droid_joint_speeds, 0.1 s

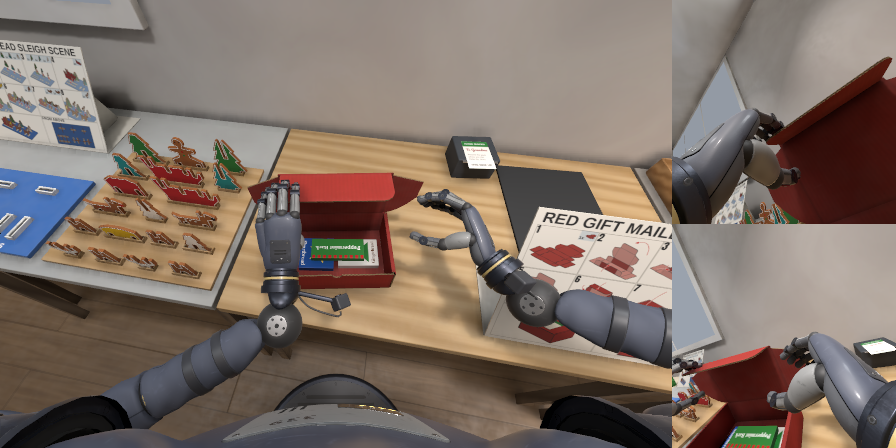R joints 23 74 -70 126 98 36 11, 440 -163 1005, 42 85 -33, 86 -25 45, 55, tips 15 12 124, 21 82 125, 4 82 126, -13 82 122, -27 85 109. L joints 4 28 -57 119 89 62 -88, 468 81 1013, 96 2 -29, -29 -1 -96, 56, tips 15 -12 124, 21 -83 125, 4 -84 125, -12 -83 121, -28 -84 109. Torso joints 749. Base. Head 0 56. Camera 120 0 1449, 57 0 -82, 0 -100 0

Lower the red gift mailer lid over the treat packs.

[-0.08, -0.15, 0.07, -0.06, 0.50, 0.36, 0.04, 0.43, 0.000, 0.000, 0.000, 0.000, 0.000, 0.000, 0.000, 0.000, 0.000, 0.000, 0.000, 0.000, 0.000, 0.000, 0.000, -0.11, -0.11, 0.14, 0.23, 0.84, -0.03, -0.70, 0.57, 0.000, 0.000, 0.000, 0.000, 0.000, 0.000, -0.004, 0.012, 0.001, 0.000, 0.000, 0.000, 0.000, 0.000, 0.000, 0.000, 0.000, 0.000, 0.00, 0.00, 0.00]
